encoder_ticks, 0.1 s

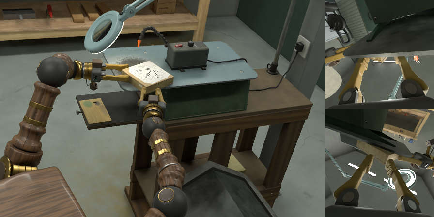R joints 112 -11 85 63 37 12 -105, 533 313 214, 47 88 -2, -88 47 -1, 33. L joints 155 13 -52 99 108 -88 -124, 509 466 214, 90 -44 0, 44 90 0, 61. Torso joints 77. Camera -196 -766 1047, 49 67 -57, 85 -52 12
3328,1925,3017,2770,2468,2187,857,33,3806,2191,1453,3174,3271,1045,638,61,77

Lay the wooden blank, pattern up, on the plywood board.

3338,1901,3000,2737,2488,2173,861,33,3801,2165,1464,3192,3293,1052,634,61,77
